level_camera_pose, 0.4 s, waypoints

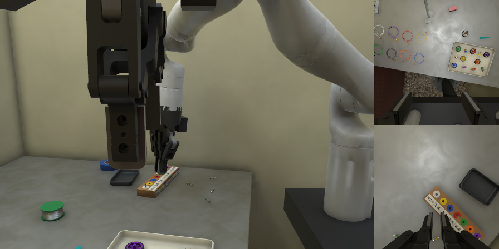R -66 293 808, -11 99 -6, -47 0 89, 14. L -35 61 239, 0 100 0, 1 0 100, 85. Camera 368, 0 23 97, 100 0 0
R483573452489599494453500589014 L491515310500600500501500600085

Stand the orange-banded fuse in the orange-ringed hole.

R496574459531594514458500591014
